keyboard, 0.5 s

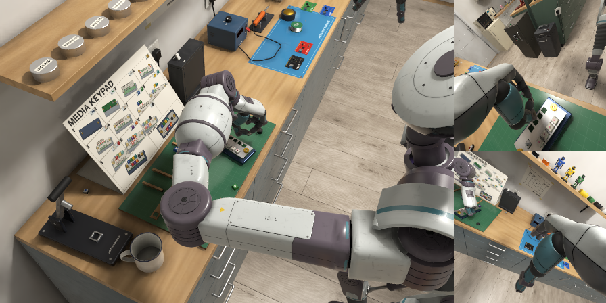R 486 692 1161, 0 100 0, -86 0 51, 119, tips 21 -14 152, 30 130 154, 6 130 155. L 82 1021 942, -5 100 -3, -89 -6 -44, 1, tips 24 -41 133, 27 -71 136, 8 -55 81. Camera 1097, 1 77 64, 100 -1 0

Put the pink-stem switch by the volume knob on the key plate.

L> a14 f17 s20 q22 x1
